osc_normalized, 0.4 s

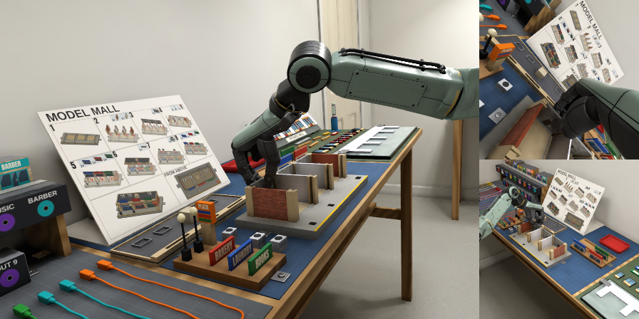R 662 -38 74, -4 -27 -96, 96 -29 5, 0, tips 20 45 148, 30 65 149, 9 64 150, -13 52 68. Base. Camera 523 670 281, 24 -95 -21, -97 -23 -10

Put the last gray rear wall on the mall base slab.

[0.001, 0.000, -0.026, 0.000, 0.000, 0.000, 0.95, -0.006, -0.085, 0.023, 0.005, 0.036, 0.010, 0.008, 0.043, 0.014, 0.000, 0.000, 0.000, 0.000, 0.000, 0.000]
